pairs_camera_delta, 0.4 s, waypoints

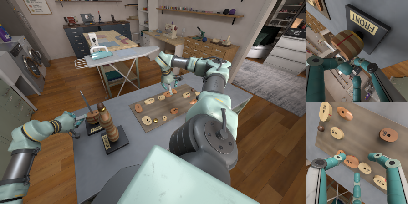R 128 -94 804, 30 59 75, -83 54 -9, 62, tips 0 -39 147, 33 19 147, -34 19 147. L -403 95 636, 13 -7 99, -10 99 8, 9, tips 0 0 147, 17 -9 108, -16 -10 108. Base. Head -59 42. Camera 597, 0 -74 -67

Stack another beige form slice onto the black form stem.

R: position x=+151 y=-3 z=+91 rotation rx=+0.5 ry=+1.0 rz=-0.4 index index_x=+0 index_y=+0 index_z=+0 middle middle_x=+0 middle_y=+0 middle_z=+0 | L: position x=+0 y=+0 z=+0 grip=+1 thumb thumb_x=+0 thumb_y=+0 thumb_z=+0 index index_x=+0 index_y=+0 index_z=+0 middle middle_x=+0 middle_y=+0 middle_z=+0 | base forward=+0 left=+0 turn_left=+0.0
